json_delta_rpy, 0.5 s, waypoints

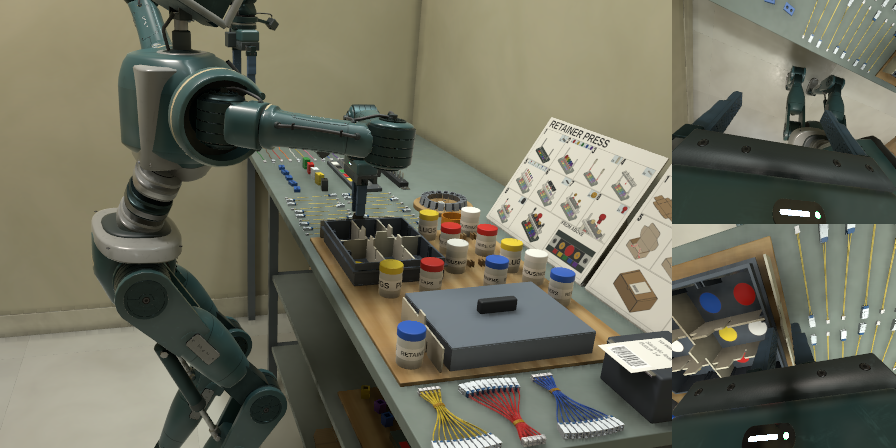R 396 -118 76, 0 0 -100, 16 99 0, 21. L 240 258 325, 0 0 -100, 0 -100 0, 110. Base. Camera -271 -1431 566, 40 85 -34, 91 -41 4

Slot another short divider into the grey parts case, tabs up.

{"right": {"position": {"x": 0.3, "y": 0.1, "z": -5.8}, "rotation": {"roll": 0.0, "pitch": -0.1, "yaw": 0.0}, "grip": 0.00}, "left": {"position": {"x": -0.1, "y": 0.1, "z": 0.0}}, "base": {"forward": 0.0, "left": -0.1, "turn_left": 0.0}}
